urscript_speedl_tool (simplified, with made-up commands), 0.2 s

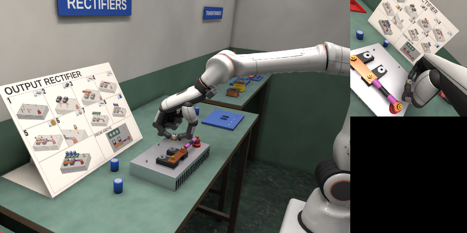R 23 427 900, 1 100 1, -97 0 25, 7, tips 24 46 155, 25 87 157, 9 61 105, -14 57 94, -30 56 84. Base. Camera 476, 2 36 93, 100 -6 0

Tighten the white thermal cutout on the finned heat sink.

speedl(in_tool([-0.002, 0.004, 0.000, -0.02, 0.01, -0.72]), a=5)
rq_move(243)
set_thumb([0.000, 0.000, 0.000])
set_index([0.000, 0.000, 0.000])
set_middle([0.000, 0.000, 0.000])
set_ring([0.000, 0.000, 0.000])
set_little([0.000, 0.000, 0.000])
set_base([0.000, 0.000, 0.00])
